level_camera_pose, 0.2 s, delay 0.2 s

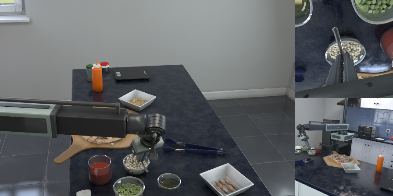R -7 872 1172, -20 87 44, -91 1 -42, 5. Camera 964, 1 46 89, 100 -2 0
R498718543480587544409501458005

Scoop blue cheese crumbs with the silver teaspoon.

R498715543480587544409501458000
